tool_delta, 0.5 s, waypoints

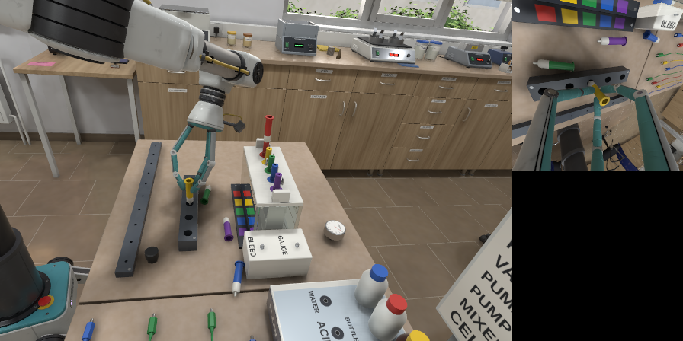R -114 444 571, -17 87 -46, -31 -49 -81, 13, tips 0 -13 198, 12 6 199, -12 6 199. Base. Camera 526, 6 55 83, 100 -10 0

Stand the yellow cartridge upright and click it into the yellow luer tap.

R500492513500500500487t500502500i489497496m510498497 B500500500
